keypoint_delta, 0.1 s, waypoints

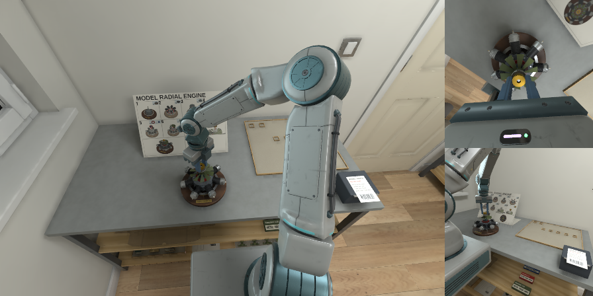R -81 617 464, 1 100 0, 62 0 79, 26. Base. Head -5 48. Camera 767, 0 74 67, 100 0 0

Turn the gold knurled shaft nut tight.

R499500501493500531508500473 E503501
